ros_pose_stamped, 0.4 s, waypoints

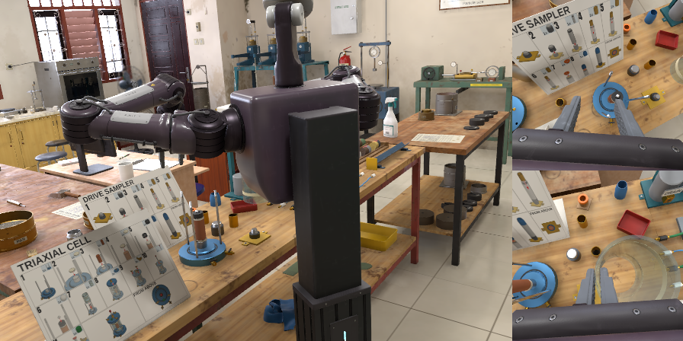R 609 -59 282, 43 19 -88, 39 -92 0, 7. L 457 246 374, 50 0 -87, 0 -100 0, 50. Base. Camera -1018 525 759, 89 -35 -28, -38 -92 -8
right_pose: {position: {x: 0.6088, y: -0.0593, z: 0.2816}, orientation: {x: -0.950, y: -0.194, z: -0.238, w: 0.049}}
right_gripper: {position: 0.0073}
left_pose: {position: {x: 0.4568, y: 0.2464, z: 0.3741}, orientation: {x: 0.966, y: 0.000, z: 0.259, w: 0.001}}
left_gripper: {position: 0.0496}
base: {forward: 0.0000, left: 0.0000, turn_left: 0.000}

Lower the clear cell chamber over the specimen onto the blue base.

right_pose: {position: {x: 0.5425, y: 0.0380, z: 0.3634}, orientation: {x: -0.886, y: -0.395, z: -0.224, w: 0.097}}
right_gripper: {position: 0.0000}
left_pose: {position: {x: 0.4565, y: 0.2462, z: 0.3746}, orientation: {x: 0.966, y: 0.000, z: 0.259, w: 0.001}}
base: {forward: 0.0000, left: -0.0001, turn_left: 0.000}
